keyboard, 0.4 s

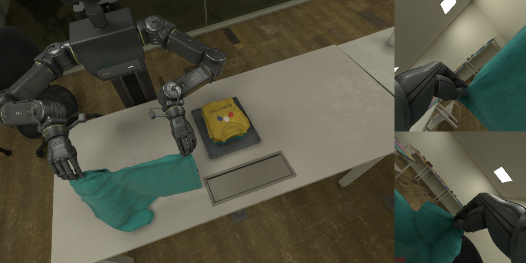R -393 572 252, 18 82 -55, 46 -56 -69, 0, tips 12 33 105, 18 43 106, 2 40 106, -10 38 103, -23 40 92. L -105 652 349, 18 82 -55, -26 58 77, 0, tips 12 -34 105, 19 -44 106, 3 -42 106, -11 -38 102, -23 -40 92. Base. Camera 997, -8 83 55, 100 10 0

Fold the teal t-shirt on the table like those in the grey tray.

R> a16 f40 w49 i7 j2 L> a16 f40 w49 i7 j2
